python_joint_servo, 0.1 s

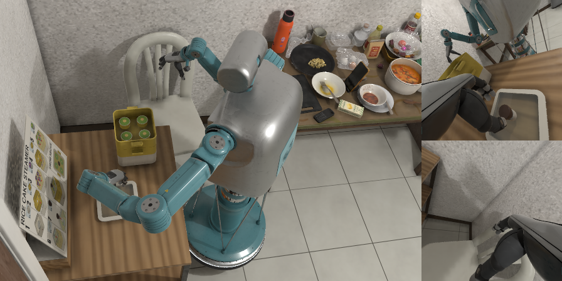R joints 29 13 -13 126 9 -108 19, 480 -201 132, 0 0 -100, 100 0 0, 96, tips 15 -12 123, 21 106 124, 4 106 125. L joints 107 86 -118 98 127 -71 -95, 358 412 101, -1 0 -100, 5 100 0, 51, tips 15 -14 124, 23 -80 125, 6 -80 125. Torso joints 292. Base. Camera -186 1049 1624, 18 -55 -81, -88 -46 12
right.servo_j([0.507, 0.221, -0.229, 2.206, 0.151, -1.879, 0.329])
right.gripper.move(0.096)
right.move_thumb(0.015, -0.012, 0.123)
right.move_index(0.021, 0.106, 0.124)
right.move_middle(0.004, 0.106, 0.125)
left.servo_j([1.873, 1.508, -2.057, 1.705, 2.224, -1.232, -1.652])
left.gripper.move(0.051)
left.move_thumb(0.015, -0.014, 0.124)
left.move_index(0.023, -0.080, 0.125)
left.move_middle(0.006, -0.080, 0.125)
torso.move(0.292)
base.move(0.000, 0.000, 0.000)

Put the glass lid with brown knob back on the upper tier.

left.servo_j([1.848, 1.496, -2.067, 1.692, 2.232, -1.206, -1.677])
left.gripper.move(0.045)
left.move_thumb(0.015, -0.019, 0.124)
left.move_index(0.023, -0.075, 0.125)
left.move_middle(0.006, -0.075, 0.125)
